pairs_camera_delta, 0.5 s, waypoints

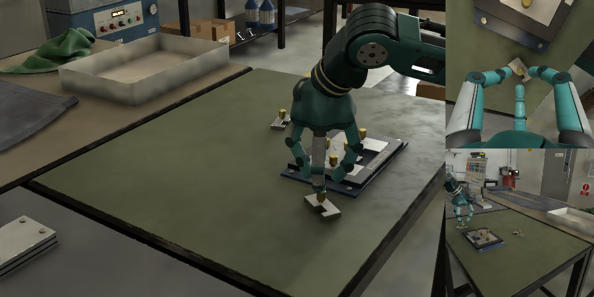R 153 42 839, 5 89 45, 70 29 -66, 34, tips 0 -25 152, 22 13 152, -22 13 152. Base. Camera 1336, -5 -89 -44

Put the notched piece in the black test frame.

position x=+1 y=+22 z=+13 rotation rx=+0.0 ry=+0.1 rz=+0.0 grip=-16 thumb thumb_x=+0 thumb_y=+8 thumb_z=+0 index index_x=-7 index_y=-4 index_z=+0 middle middle_x=+8 middle_y=-5 middle_z=+0 | base forward=+0 left=+0 turn_left=+0.0
